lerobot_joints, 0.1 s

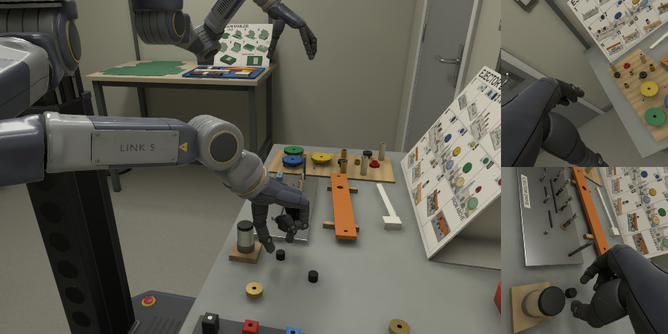R joints 67 76 -107 107 67 -41 -6, 459 -186 38, 10 -9 -99, 64 77 0, 15, tips 14 26 124, 15 68 126, 6 43 74, -10 40 66, -21 39 60. L joints 87 77 -51 116 79 -96 20, 392 363 272, 0 0 -100, -100 0 0, 96, tips 15 12 123, 21 -106 124, 4 -106 125, -13 -107 122, -28 -104 102. Torso joints 567. Base. Camera 545 -718 426, -22 88 -42, 97 24 -2
{"right_j1.pos": 66.7, "right_j2.pos": 76.1, "right_j3.pos": -107.3, "right_j4.pos": 107.3, "right_j5.pos": 66.7, "right_j6.pos": -40.6, "right_j7.pos": -5.6, "right_grip.pos": 16, "right_thumb_x.pos": 14.5, "right_thumb_y.pos": 25.6, "right_thumb_z.pos": 124.2, "right_index_x.pos": 15.5, "right_index_y.pos": 68.5, "right_index_z.pos": 125.7, "right_middle_x.pos": 6.1, "right_middle_y.pos": 43.4, "right_middle_z.pos": 74.1, "right_ring_x.pos": -9.9, "right_ring_y.pos": 40.1, "right_ring_z.pos": 65.7, "right_little_x.pos": -21.2, "right_little_y.pos": 38.6, "right_little_z.pos": 60.0, "left_j1.pos": 86.5, "left_j2.pos": 76.6, "left_j3.pos": -51.1, "left_j4.pos": 116.5, "left_j5.pos": 79.0, "left_j6.pos": -96.4, "left_j7.pos": 20.4, "left_grip.pos": 100, "left_thumb_x.pos": 15.1, "left_thumb_y.pos": 12.0, "left_thumb_z.pos": 123.1, "left_index_x.pos": 21.1, "left_index_y.pos": -105.7, "left_index_z.pos": 124.2, "left_middle_x.pos": 4.0, "left_middle_y.pos": -106.2, "left_middle_z.pos": 125.3, "left_ring_x.pos": -12.5, "left_ring_y.pos": -106.9, "left_ring_z.pos": 121.5, "left_little_x.pos": -28.1, "left_little_y.pos": -104.4, "left_little_z.pos": 102.2, "t1.pos": 567.3, "forward.pos": 0.0, "left.pos": 0.0, "turn_left.pos": 0.0}

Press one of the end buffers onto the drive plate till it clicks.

{"right_j1.pos": 66.2, "right_j2.pos": 73.8, "right_j3.pos": -108.9, "right_j4.pos": 106.2, "right_j5.pos": 62.9, "right_j6.pos": -39.8, "right_j7.pos": -4.6, "right_grip.pos": 11, "right_thumb_x.pos": 15.5, "right_thumb_y.pos": 28.6, "right_thumb_z.pos": 124.2, "right_index_x.pos": 15.5, "right_index_y.pos": 63.5, "right_index_z.pos": 124.7, "right_middle_x.pos": 6.0, "right_middle_y.pos": 43.5, "right_middle_z.pos": 74.4, "right_ring_x.pos": -10.0, "right_ring_y.pos": 40.0, "right_ring_z.pos": 65.7, "right_little_x.pos": -21.2, "right_little_y.pos": 38.6, "right_little_z.pos": 58.9, "left_j1.pos": 86.6, "left_j2.pos": 76.6, "left_j3.pos": -51.1, "left_j4.pos": 116.5, "left_j5.pos": 79.1, "left_j6.pos": -96.5, "left_j7.pos": 20.4, "left_grip.pos": 100, "left_thumb_x.pos": 15.1, "left_thumb_y.pos": 12.0, "left_thumb_z.pos": 123.1, "left_index_x.pos": 21.1, "left_index_y.pos": -105.7, "left_index_z.pos": 124.2, "left_middle_x.pos": 4.0, "left_middle_y.pos": -106.2, "left_middle_z.pos": 125.3, "left_ring_x.pos": -12.5, "left_ring_y.pos": -106.9, "left_ring_z.pos": 121.5, "left_little_x.pos": -28.1, "left_little_y.pos": -104.4, "left_little_z.pos": 102.2, "t1.pos": 567.2, "forward.pos": -0.2, "left.pos": -0.2, "turn_left.pos": 0.0}
